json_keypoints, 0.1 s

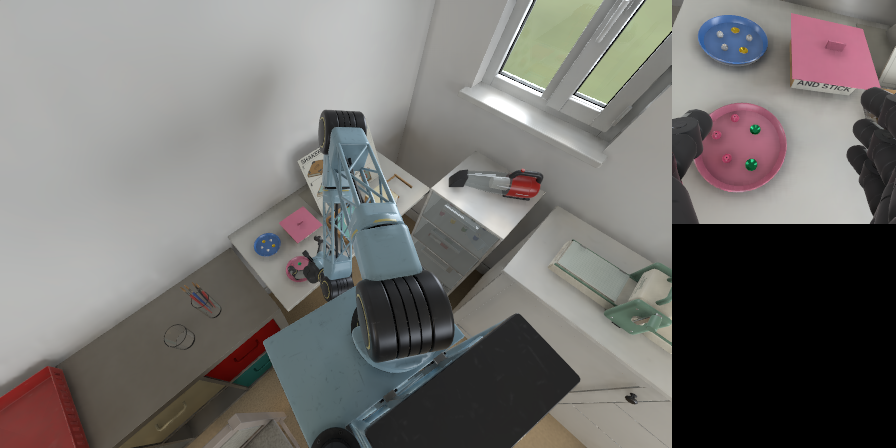R 496 -1 105, 81 2 -59, 15 -97 18, 129, tips 0 -78 176, 30 75 178, 0 75 179, -30 75 178. Camera 0 167 1132, 46 -28 -84, -52 -85 0
{"arm": {"points": [399.7, -2.9, 175.8, 485.0, 71.7, 91.3, 508.0, -73.3, 118.3], "thumb": [0.0, -77.7, 176.2], "index": [30.3, 74.9, 178.3], "middle": [0.0, 75.0, 178.5], "ring": [-30.3, 75.5, 178.4]}}

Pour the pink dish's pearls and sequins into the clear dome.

{"arm": {"points": [395.0, 7.7, 161.6, 467.3, 93.6, 75.7, 510.4, -47.4, 101.3], "thumb": [0.0, -77.6, 176.3], "index": [30.3, 75.3, 178.3], "middle": [0.0, 75.3, 178.4], "ring": [-30.3, 75.8, 178.3]}}
